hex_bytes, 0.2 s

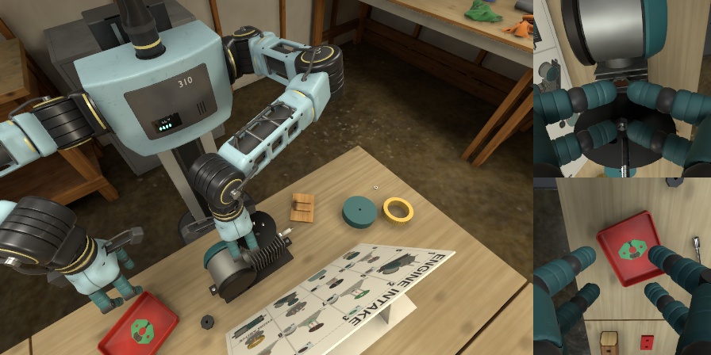R -310 507 150, 0 100 0, 54 0 -84, 41, tips 18 -29 131, 19 29 131, -19 28 131, -19 -29 131. L -99 546 249, 0 100 1, -42 -1 91, 6, tips 19 11 109, 19 -11 109, -19 -11 109, -19 12 109. Base. Camera 723, -5 79 61, 100 7 0

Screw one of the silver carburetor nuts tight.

800800800800800800A028008008008008008008008008008008008007E979C8047FB80B28DF18800800800800800800800800800800800800800800800
